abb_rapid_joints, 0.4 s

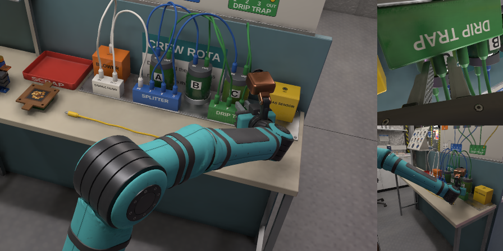R joints 19 20 100 94 58 -118, 933 -96 82, 73 64 -21, -66 75 0, 20. Camera -41 -331 860, 69 29 -67, 45 -89 7
MoveAbsJ [18.7,19.8,99.5,93.8,58.0,-117.6], vmax, fine, tool0;
g_MoveTo 20.3;

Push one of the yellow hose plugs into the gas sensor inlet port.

MoveAbsJ [22.7,17.0,101.5,89.8,61.8,-115.7], vmax, fine, tool0;
